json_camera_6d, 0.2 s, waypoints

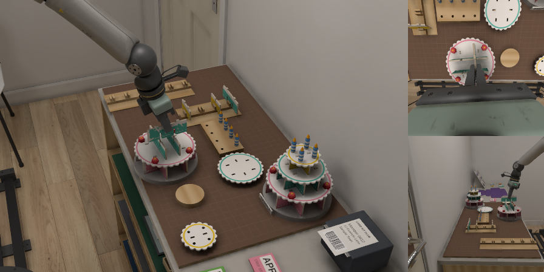R -98 -25 1403, 22 69 69, 44 56 -70, 3. Base. Camera 1004, 1 -79 -62
{"arm": {"position": [-0.098, -0.025, 1.403], "rotation": [0.871, -0.460, 0.174, 0.438, 0.563, -0.701], "gripper": 0.003}, "base": [0.000, 0.000, 0.000]}

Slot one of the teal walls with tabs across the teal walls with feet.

{"arm": {"position": [-0.098, -0.023, 1.406], "rotation": [0.869, -0.462, 0.178, 0.441, 0.561, -0.700], "gripper": 0.000}, "base": [0.000, 0.000, 0.000]}
